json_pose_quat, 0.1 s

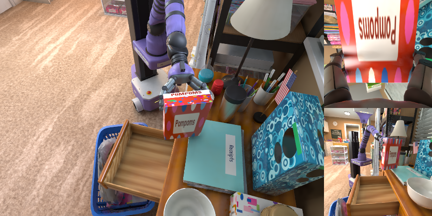R 742 -266 965, 87 -40 -29, 42 91 1, 126, tips 19 -79 143, 18 79 142, -18 80 140, -18 -80 141. Camera 1021 -515 1444, -51 29 -81, 50 86 -1
{"arm": {"position": [0.742, -0.266, 0.965], "rotation": [0.580, 0.175, 0.785, -0.126], "gripper": 0.126, "thumb": [0.019, -0.079, 0.143], "index": [0.018, 0.079, 0.142], "middle": [-0.018, 0.080, 0.140], "ring": [-0.018, -0.080, 0.141]}}

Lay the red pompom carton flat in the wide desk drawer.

{"arm": {"position": [0.714, -0.307, 0.963], "rotation": [0.571, 0.211, 0.778, -0.156], "thumb": [0.019, -0.057, 0.149], "index": [0.018, 0.045, 0.151], "middle": [-0.018, 0.058, 0.147], "ring": [-0.018, -0.051, 0.149]}}
